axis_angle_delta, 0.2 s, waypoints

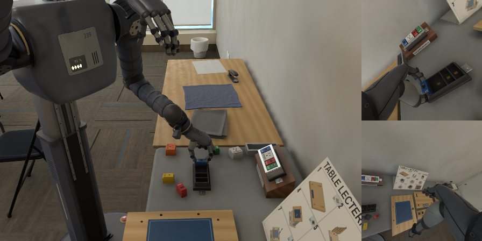R 370 47 1311, 0 0 -100, 100 0 0, 96, tips 15 -12 123, 21 106 124, 4 106 125, -13 107 122, -28 104 102. L 338 293 795, 0 1 -100, -80 -60 0, 34, tips 15 -23 124, 24 -72 126, 7 -72 126, -10 -41 61, -21 -40 55. Base. Camera 869 -493 1517, -54 68 -50, 79 61 -2

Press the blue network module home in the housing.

right position: 0.0 0.0 0.0
left position: 0.0 0.0 0.0; gripper: 3.9; thumb: 0.0 0.3 0.0; index: 0.0 -0.3 0.0; middle: 0.0 -0.4 0.0; ring: 0.0 0.0 0.1; little: 0.0 0.0 0.1
base: 0.0 0.0 0.0
